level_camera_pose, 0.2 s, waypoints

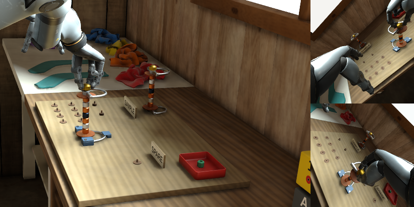R -175 437 1455, -1 100 -1, 65 1 76, 18, tips 17 30 123, 25 64 125, 6 64 124, -13 42 57. L -340 389 1656, -1 100 0, -97 -1 -23, 96, tips 17 13 122, 29 -106 123, 6 -107 125, -18 -107 121. Base. Camera 630, 2 32 95, 100 -7 0
R456609614499600499565501576018t500500500i500500500m500500500r500500500 L415597664499600500403499477096t500500500i500500500m500500500r500500500 B500500500

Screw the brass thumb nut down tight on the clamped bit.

R456609614499600499592501539003t501512497i499494498m500494498r500499501
